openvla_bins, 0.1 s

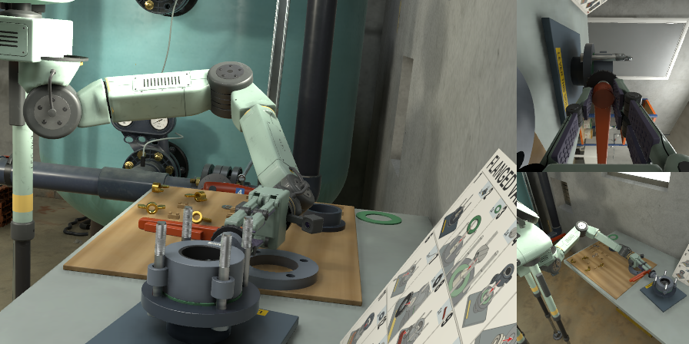R -21 90 967, -29 17 -94, 9 -98 -20, 28. Base. Camera 376, 8 -98 -20

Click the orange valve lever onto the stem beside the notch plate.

127 128 126 128 128 128 42 128 128 128
